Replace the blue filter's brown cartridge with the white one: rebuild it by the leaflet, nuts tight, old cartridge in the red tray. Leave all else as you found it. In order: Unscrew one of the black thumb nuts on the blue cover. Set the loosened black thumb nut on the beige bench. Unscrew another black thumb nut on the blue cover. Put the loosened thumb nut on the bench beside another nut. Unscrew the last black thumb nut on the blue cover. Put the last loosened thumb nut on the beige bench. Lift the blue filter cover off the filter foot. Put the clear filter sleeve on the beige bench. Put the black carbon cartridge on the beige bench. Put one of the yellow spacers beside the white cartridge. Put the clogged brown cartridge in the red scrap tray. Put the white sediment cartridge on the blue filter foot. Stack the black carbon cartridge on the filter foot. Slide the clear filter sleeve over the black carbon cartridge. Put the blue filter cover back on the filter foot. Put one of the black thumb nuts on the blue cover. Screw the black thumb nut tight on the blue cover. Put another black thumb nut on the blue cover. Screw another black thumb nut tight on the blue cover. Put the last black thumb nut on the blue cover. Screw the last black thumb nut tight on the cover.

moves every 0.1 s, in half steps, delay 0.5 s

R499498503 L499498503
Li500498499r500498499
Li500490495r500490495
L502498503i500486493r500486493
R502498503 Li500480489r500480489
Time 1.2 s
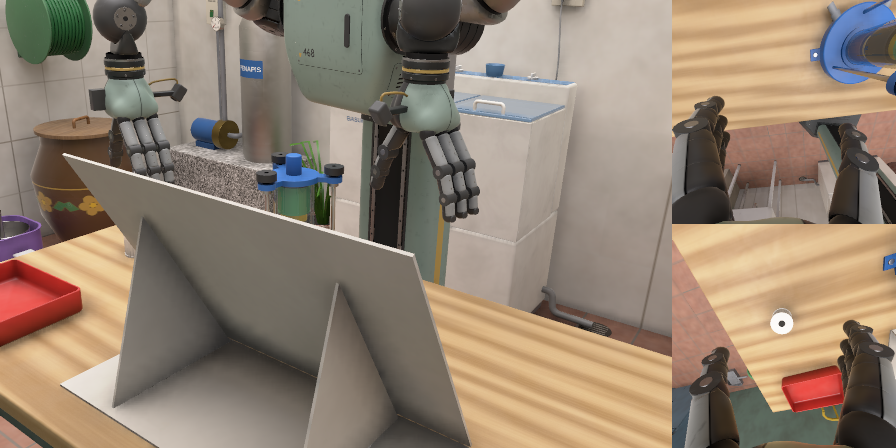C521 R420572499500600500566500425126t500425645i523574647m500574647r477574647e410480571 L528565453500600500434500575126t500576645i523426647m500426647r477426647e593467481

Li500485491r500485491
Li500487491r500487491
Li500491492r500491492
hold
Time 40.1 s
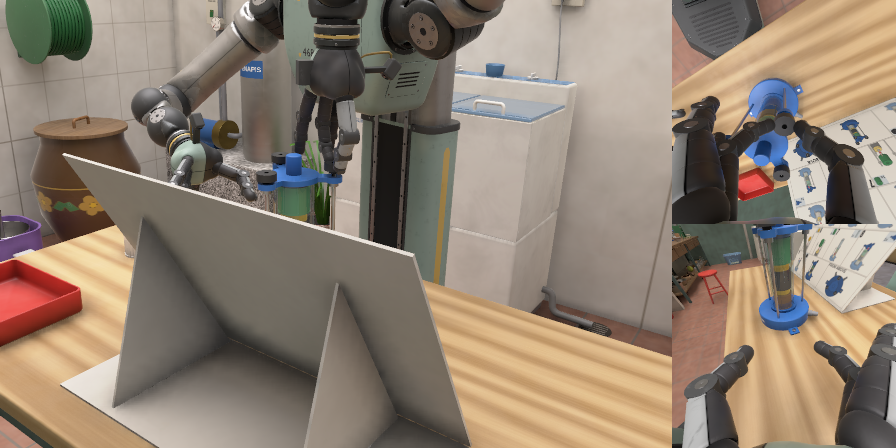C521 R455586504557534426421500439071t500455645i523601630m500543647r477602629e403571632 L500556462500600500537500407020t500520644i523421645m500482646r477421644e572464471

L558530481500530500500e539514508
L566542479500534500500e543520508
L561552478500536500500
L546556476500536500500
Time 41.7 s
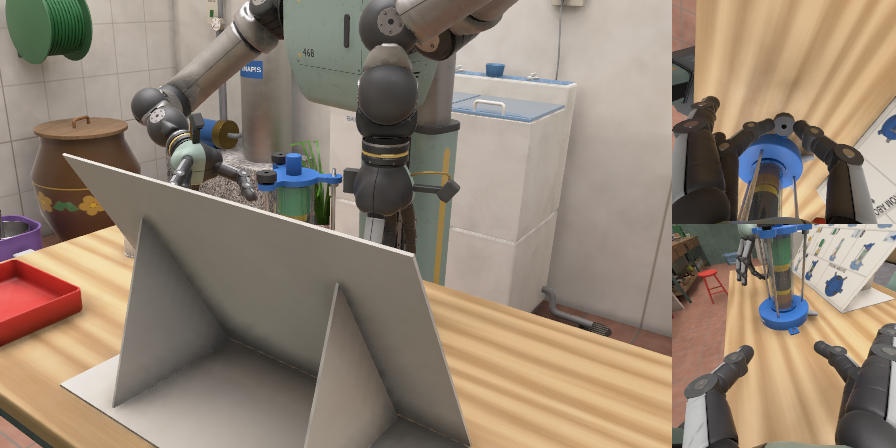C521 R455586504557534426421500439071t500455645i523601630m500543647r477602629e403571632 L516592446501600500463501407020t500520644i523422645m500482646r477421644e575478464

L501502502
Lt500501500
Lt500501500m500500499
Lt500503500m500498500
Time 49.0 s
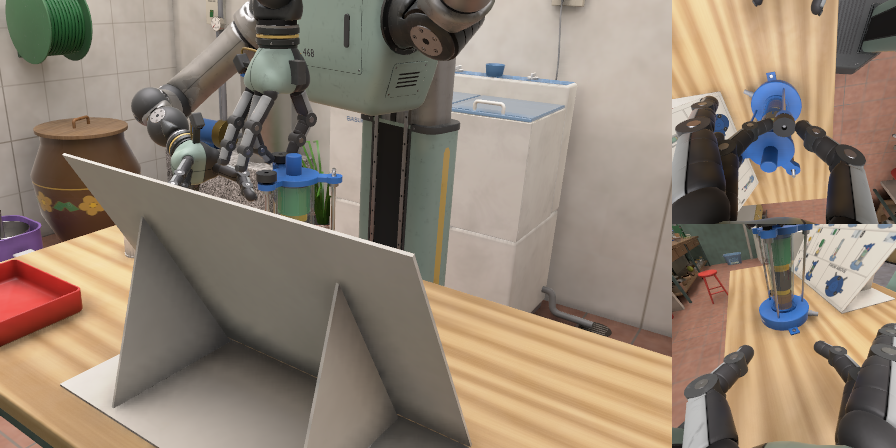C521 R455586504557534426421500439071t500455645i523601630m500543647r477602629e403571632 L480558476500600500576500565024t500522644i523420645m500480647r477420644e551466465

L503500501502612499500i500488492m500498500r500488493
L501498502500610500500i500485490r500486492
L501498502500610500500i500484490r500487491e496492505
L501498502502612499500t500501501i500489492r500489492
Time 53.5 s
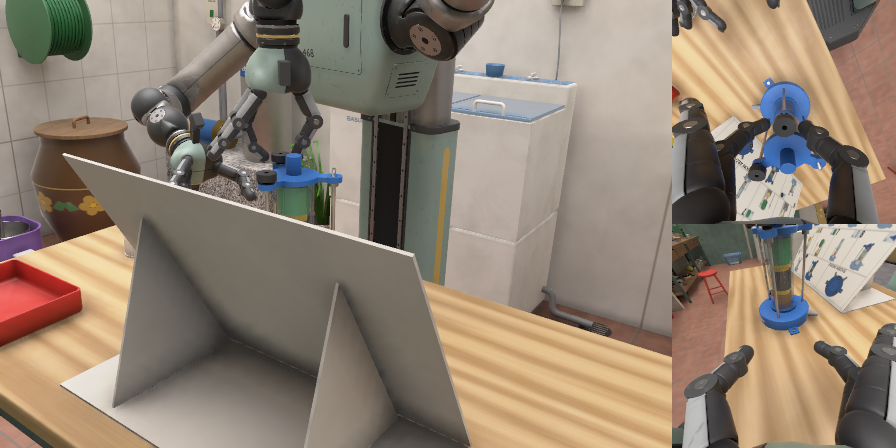C521 R455586504557534426421500439071t500455645i523601630m500543647r477602629e403571632 L480557476500600500599500515031t500526645i523406637m500476646r477403634e551465466

L501498502500610500500i500496496r500496497e498492505
L502498503501610502500r500499499
L503498501500612500500
L503498501500612500500e496502497
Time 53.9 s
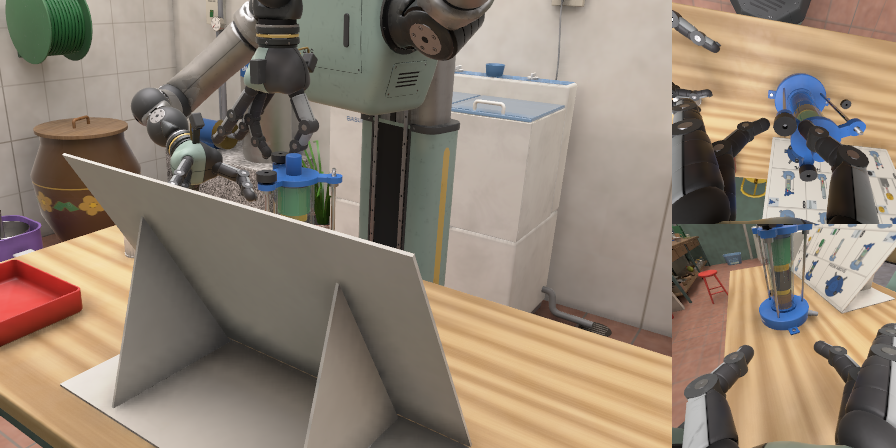C521 R455586504557534426421500439071t500455645i523601630m500543647r477602629e403571632 L480557476500600500578500438032t500526645i523403634m500476646r477401632e551463467

L499498503500610500500t500498500m500501500e497512490
L501500502503612501500t500495500m500504500
L501500502500602500500
L502498503500562500500t500495500m500504500
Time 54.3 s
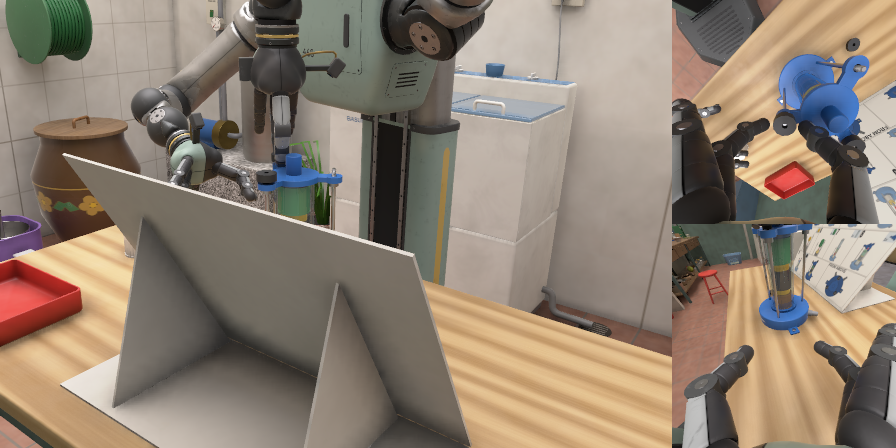C521 R455586504557534426421500439071t500455645i523601630m500543647r477602629e403571632 L480558477500600500507500400032t500526645i523402633m500476646r477398630e551460469

L502496503500510500500t500496500m500504500
L501498502500452500500t500496499m500506499e498510492
L501498502498408501500t500489496i500499499m500517494r500503503
L501498502498390501500t500481492i500502501m500527487r500506505
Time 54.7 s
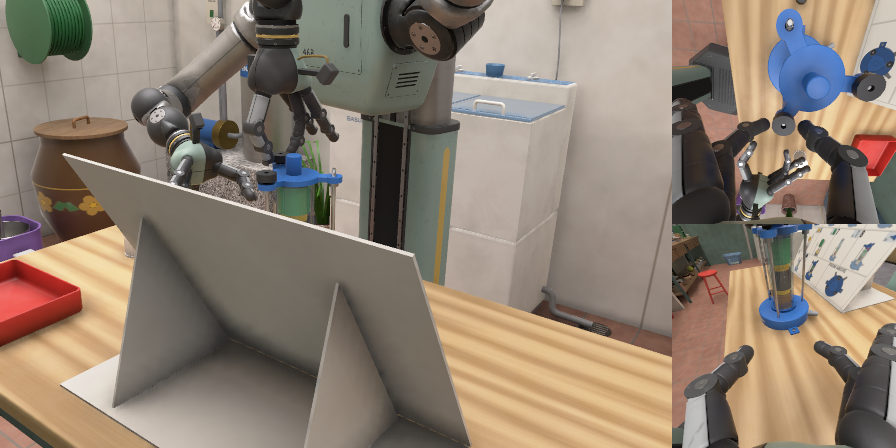C521 R455586504557534426421500439071t500455645i523601630m500543647r477602629e403571632 L480558476500600500431500428030t500525645i523402633m500477646r477398629e551461469

L501498502500390500500t500481492i500505504m500527487r500506505e497512490
L501498502500390500500t500481492i500505504m500527488r500506505
L501498502499388498500i500503502m500526488r500506505
L501498502499388498500i500502502r500506505e495512491
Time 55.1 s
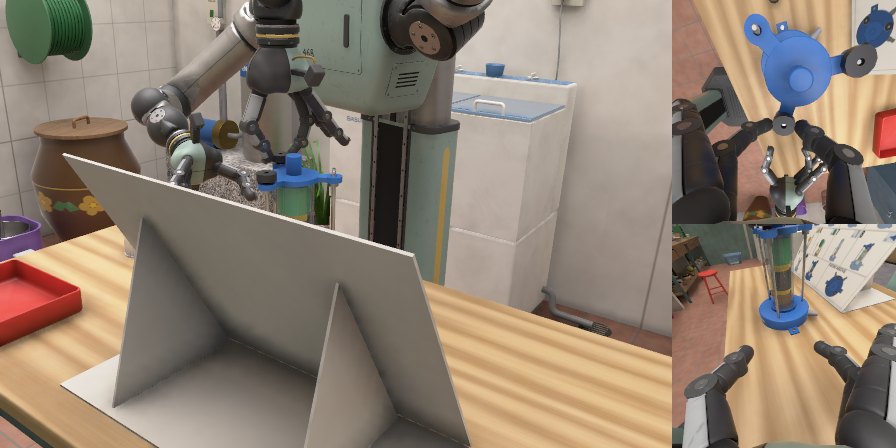C521 R455586504557534426421500439071t500455645i523601630m500543647r477602629e403571632 L480557477500600500422500437023t500521645i523402633m500480647r477398629e551460469

L502498503498388501500i500502501r500506504
L502498503498390501500
L502496503500390500500e496510493
L502498503500388500500
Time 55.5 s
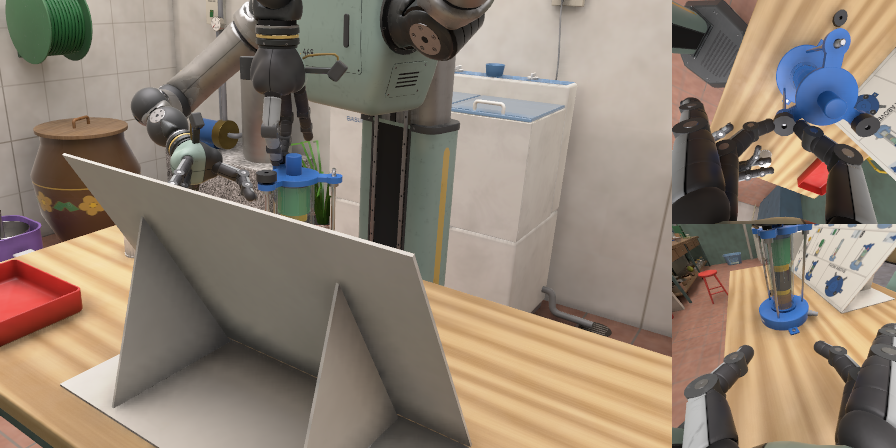C521 R455586504557534426421500439071t500455645i523601630m500543647r477602629e403571632 L480558476500600500494500400019t500520644i523408638m500482646r477403634e551462467

L500498504500390500500
L500496504499388498500e493510492
L500496504499390498500t500487495i500497498m500518493r500497498
L500498504498390501500t500496499i500499499m500506499r500499499e497494504
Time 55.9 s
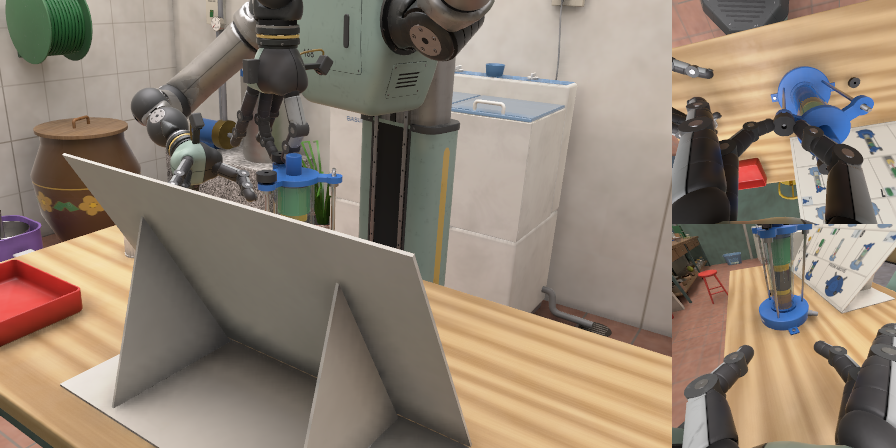C521 R455586504557534426421500439071t500455645i523601630m500543647r477602629e403571632 L480558476500600500569500428019t500520644i523413641m500482646r477413641e551464466

L500498504498400501500t500501500i500499500m500499500r500499500
L500498504500438500500
L499498503500490500500t500501500
L499498503500548500500t500501500m500500499
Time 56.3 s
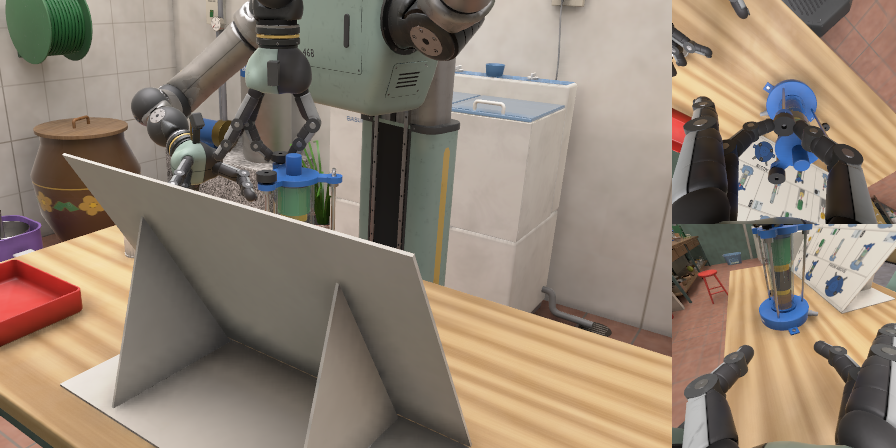C521 R455586504557534426421500439071t500455645i523601630m500543647r477602629e403571632 L480557476500600500600500503019t500520644i523415643m500482646r477415643e551467465

L499498503500590500500t500504500i500498499m500497500r500498499
L501498502500606500500
L503498501500612500500t500504499i500498499
L501498502501612502500t500502499i500498499r500498499e497496504
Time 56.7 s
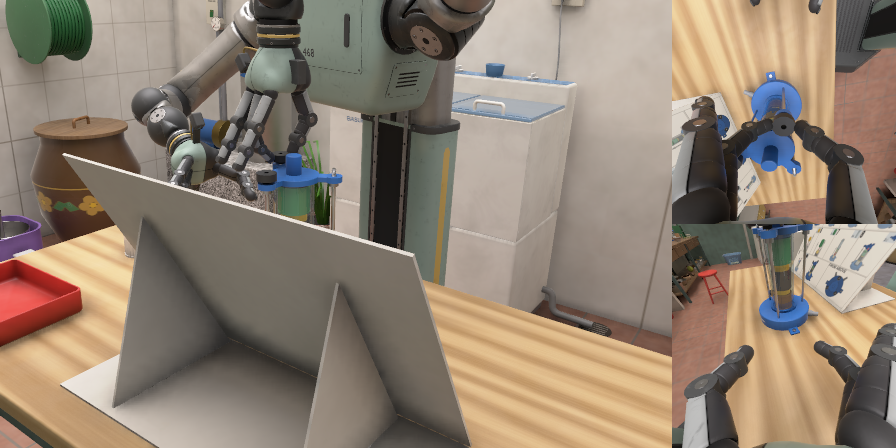C521 R455586504557534426421500439071t500455645i523601630m500543647r477602629e403571632 L480557476500600500576500564023t500521645i523416643m500480646r477416643e551466465

L501500502502612499500t500501500i500492495m500499500r500492495e497506495
L501500502502610499500i500490493r500490493
L501498502500610500500i500493495m500499501r500493495
L501496502500610500500i500493494r500493494e498492505
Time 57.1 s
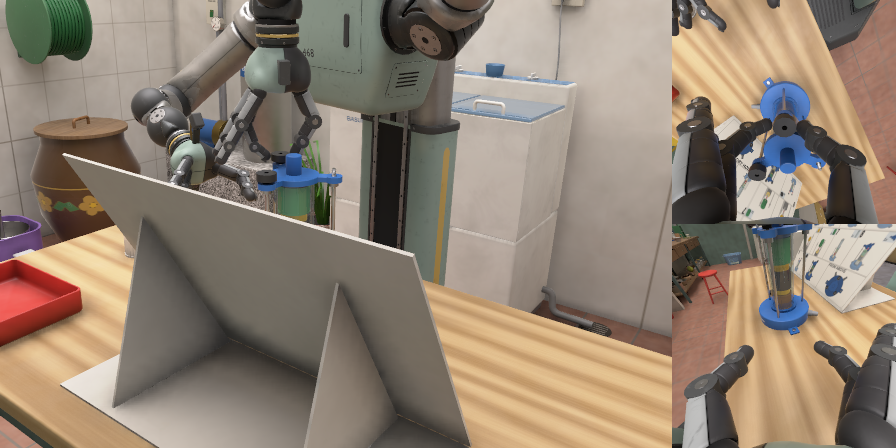C521 R455586504557534426421500439071t500455645i523601630m500543647r477602629e403571632 L480557477500600500599500515028t500524645i523413642m500478646r477413642e551464467

L501498502500610500500i500494495m500499500r500494495
L501500502500612500500i500496497r500496497
L501498502500612500500r500493494
L501498502502610499500i500496496r500496496e496492505
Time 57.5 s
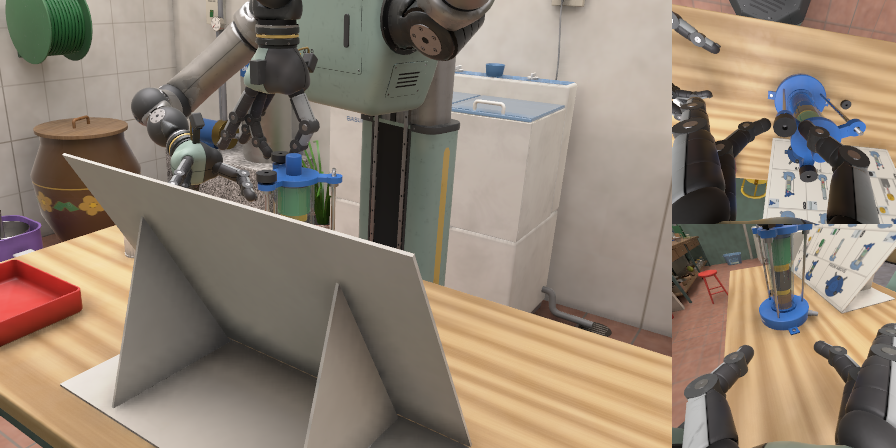C521 R455586504557534426421500439071t500455645i523601630m500543647r477602629e403571632 L480558476501600500578500437031t500526644i523408638m500477646r477408638e551463467

L501498502502610499500t500499500m500501500r500497497
L501498502501610502500t500496500m500504500e500510491
L501498502501600502500
L504500503500562500500t500496500i500499499m500504500
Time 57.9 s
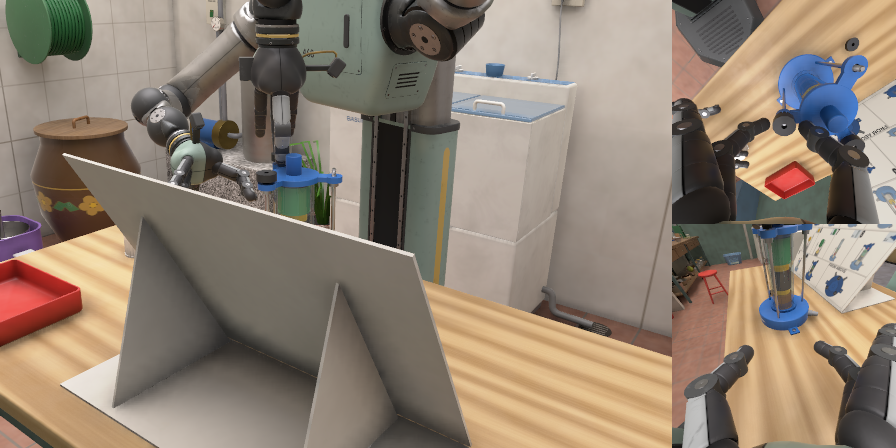C521 R455586504557534426421500439071t500455645i523601630m500543647r477602629e403571632 L480557476500600500506500400032t500526645i523402633m500476646r477402633e551461469

L501498502500510500500t500496500m500504500e496504497
L499498503500452500500t500500501m500501500e498512492
L501500502500408500500t500494498i500502502m500510497r500502502
L501498502497390499500t500487495i500504504m500521491r500506505
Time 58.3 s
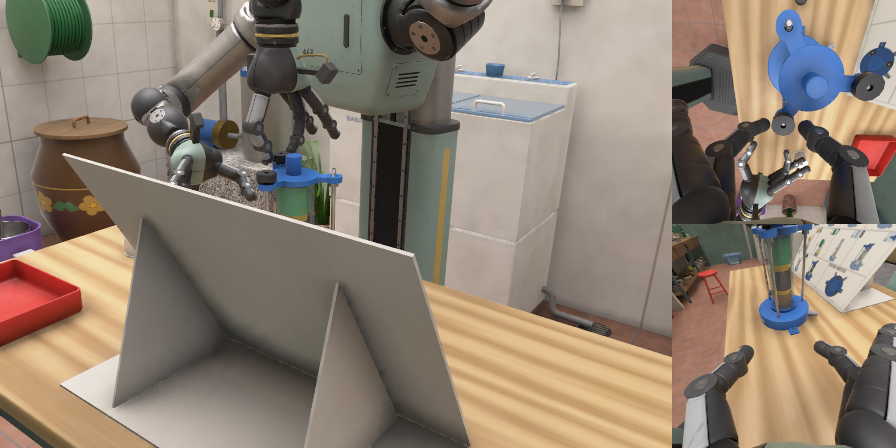C521 R455586504557534426421500439071t500455645i523601630m500543647r477602629e403571632 L480557476500600500431500428030t500525645i523398630m500477646r477398629e551460469

L501498502497390499500t500479491i500506505m500531485e495510491
L501498502498390501500i500506505m500529486r500506505
L501498502500388500500i500506505m500529486r500506505
L501496502500388500500t500480492i500506505r500506505
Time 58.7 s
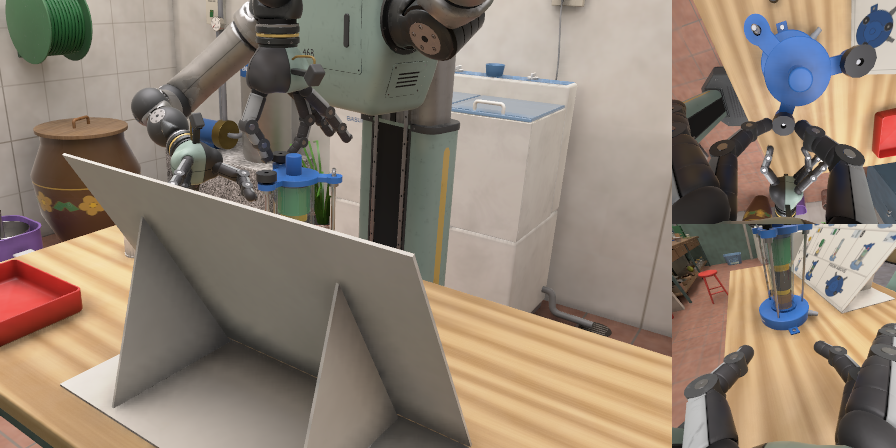C521 R455586504557534426421500439071t500455645i523601630m500543647r477602629e403571632 L480557476500600500423500437024t500522645i523398629m500480647r477397629e551461468

L501496502498390501500i500507505r500507505
L501496502498388501500r500506504
L502496503500390500500
L502498503500390500500i500504502r500504502
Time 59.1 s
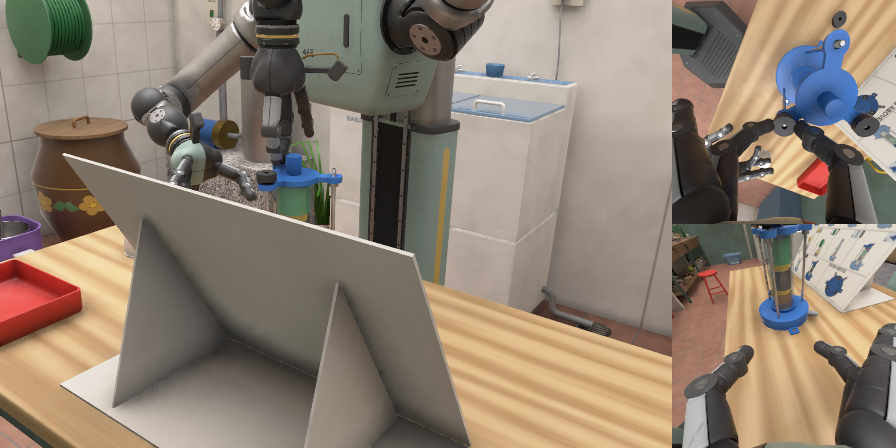C521 R455586504557534426421500439071t500455645i523601630m500543647r477602629e403571632 L480558476500600500494500400020t500520644i523403634m500482646r477403634e551464467

L499498503499390498500i500505503r500504502e493510492
L500496504499388498500
L500496504498390501500t500486495m500521492r500502501
L500498504498390501500t500496499i500499499m500506498r500499500e498510492
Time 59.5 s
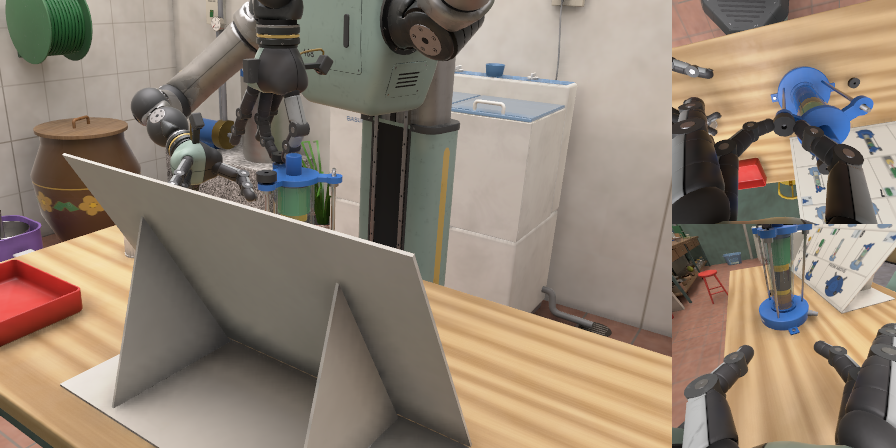C521 R455586504557534426421500439071t500455645i523601630m500543647r477602629e403571632 L480557476500600500570500428020t500520644i523410639m500482646r477410640e551464466

L500498504500400500500t500501500i500497498m500499500r500498499
L499498503500440500500
L499498503500478500500t500501500
Lm500500499
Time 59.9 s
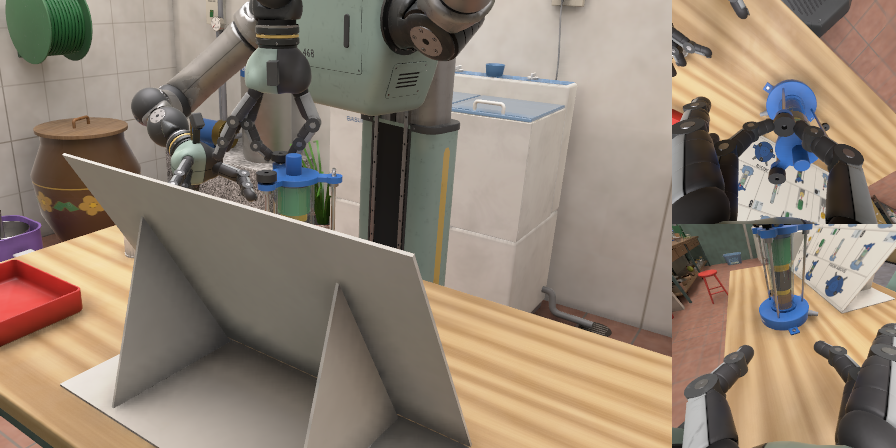C521 R455586504557534426421500439071t500455645i523601630m500543647r477602629e403571632 L480557476501600500600499503020t500520644i523415642m500482646r477415642e551466465

Lt500502500m500498500
Lt500503500m500497500
L501498502500512500500t500503499m500498500
L501498502500550500500t500501499i500499499r500499499
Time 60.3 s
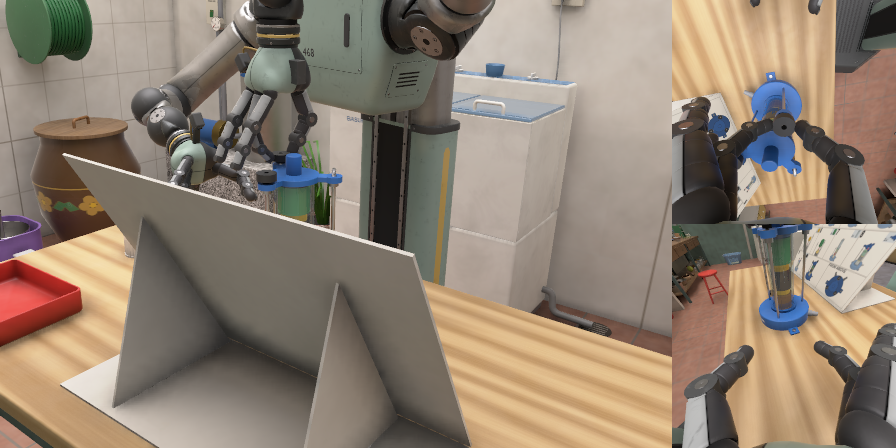C521 R455586504557534426421500439071t500455645i523601630m500543647r477602629e403571632 L480557476500600500576500564024t500522645i523413641m500480646r477414641e551468464

L501498502500590500500t500501500i500492495m500499500r500492494e497496502
L502498503500608500500i500489492m500498501r500488492
L502500503500610500500i500489492r500488491
L501498502500610500500r500491493e496492505
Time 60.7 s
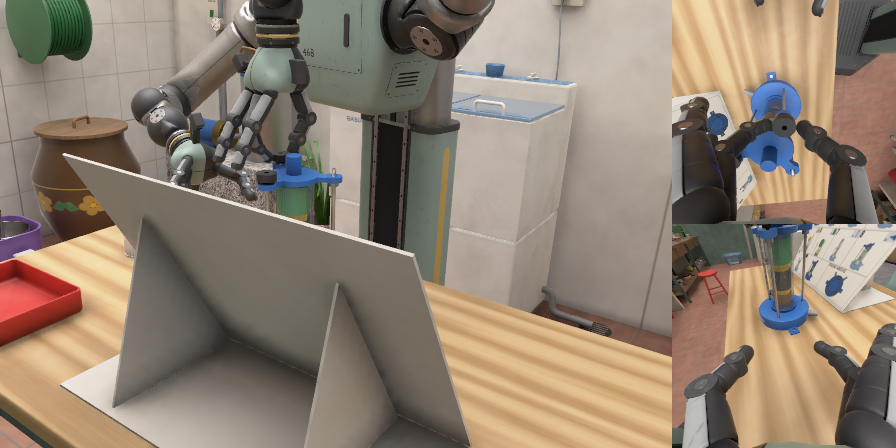C521 R455586504557534426421500439071t500455645i523601630m500543647r477602629e403571632 L480557476500600500576500565028t500524645i523413641m500478646r477413641e551468464

L501498502500612500500i500494495
L501498502502612499500i500496497r500497498
L501498502502610499500i500496496r500496496
L501498502501610502500e497496504
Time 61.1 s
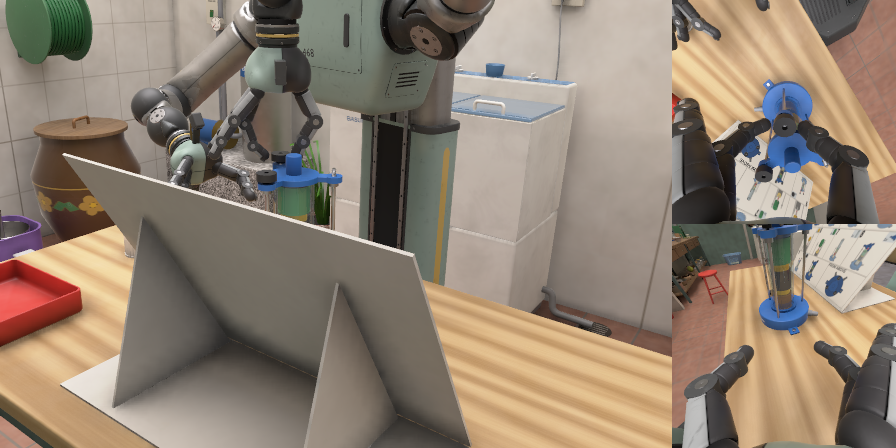C521 R455586504557534426421500439071t500455645i523601630m500543647r477602629e403571632 L480557476500600500600500505031t500526644i523404635m500477646r477404635e551466465

L501498502501610502500
L503500501500612500500
L501498502500612500500e495490507
L501498502500610500500
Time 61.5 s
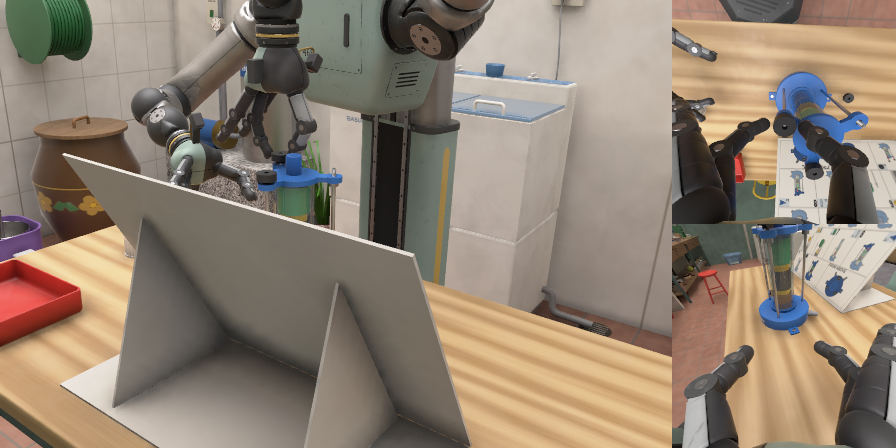C521 R455586504557534426421500439071t500455645i523601630m500543647r477602629e403571632 L480557476501600500571500429032t500526645i523400631m500476647r477400632e551464466

L501498502500610500500t500499500m500502500
L501498502500612500500t500496500m500505500e495492507
L502498503500602500500m500505500
L501498502500560500500t500496500m500505500
